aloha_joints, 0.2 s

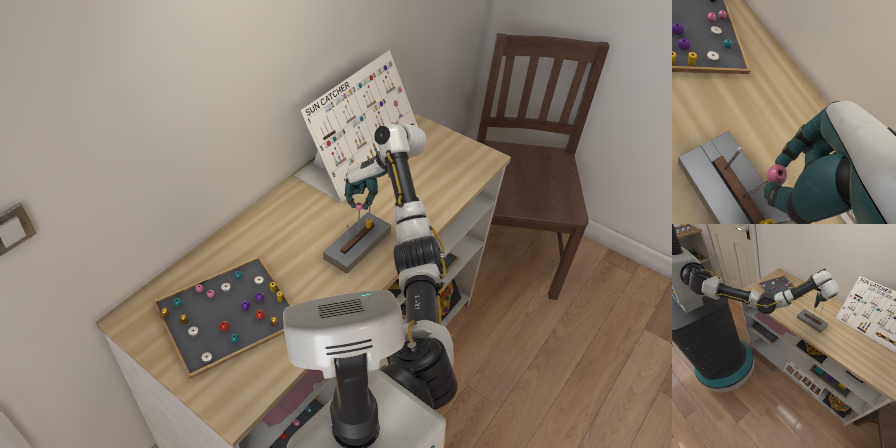R joints 67 49 53 63 -105 -48, 525 -553 960, -8 12 -99, 83 56 0, 7, tips 15 32 124, 15 62 125, 6 45 63, -10 42 56, -22 42 51. Torso joints 257. Base. Camera -230 302 2063, 49 -50 -72, -71 -70 0
[1.162, 0.861, 0.918, 1.108, -1.834, -0.841, 0.07, 0.015, 0.032, 0.124, 0.015, 0.062, 0.125, 0.006, 0.045, 0.063, -0.010, 0.042, 0.056, -0.022, 0.042, 0.051, 0.257, 0.000, 0.000, 0.000]

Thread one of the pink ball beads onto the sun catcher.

[1.167, 0.859, 0.911, 1.103, -1.834, -0.846, 0.00, 0.016, 0.040, 0.122, 0.016, 0.054, 0.123, 0.006, 0.045, 0.063, -0.011, 0.043, 0.056, -0.021, 0.041, 0.052, 0.257, 0.000, 0.000, 0.000]
